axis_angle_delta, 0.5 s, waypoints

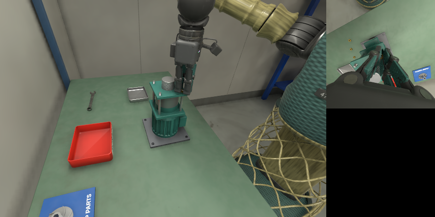R 610 -213 983, 0 0 -100, 75 66 0, 8. Camera 869 151 1234, -37 -70 -61, -90 43 5

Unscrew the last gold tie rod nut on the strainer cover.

position: 0.0 -0.1 0.0; rotation: 0.00 0.00 1.00 60.7; gripper: 0.0
